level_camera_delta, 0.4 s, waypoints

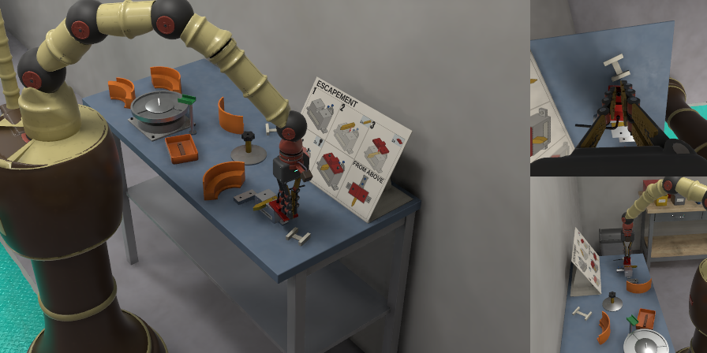R 54 1296 1668, 0 100 0, -85 0 -53, 9. Base. Camera 1380, -1 58 82, 100 1 0

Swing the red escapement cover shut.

R437496501499555501496 B500500500
